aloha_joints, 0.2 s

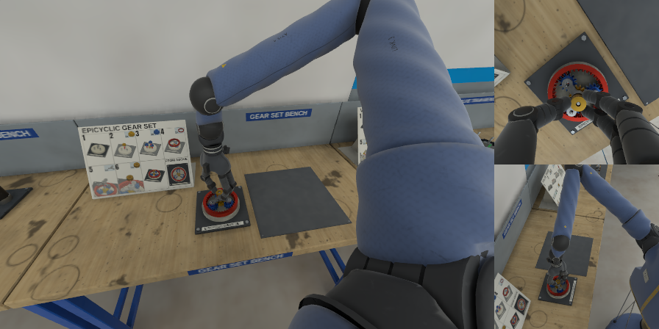R joints -50 140 49 129 -62 15 -36, 600 -229 92, 0 0 -100, -89 -45 0, 17, tips 0 -20 176, 15 19 177, -15 19 178. Torso joints 612. Head -33 37. Camera 129 -53 588, 67 -43 -60, -54 -84 0
[-0.868, 2.435, 0.853, 2.248, -1.085, 0.269, -0.621, 0.11, 0.000, -0.020, 0.176, 0.015, 0.019, 0.177, -0.015, 0.019, 0.178, 0.612, -0.572, 0.641]

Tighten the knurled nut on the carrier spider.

[-0.879, 2.430, 0.871, 2.250, -1.103, 0.260, -0.210, 0.01, 0.000, -0.013, 0.173, 0.015, 0.014, 0.176, -0.015, 0.012, 0.175, 0.612, -0.571, 0.641]
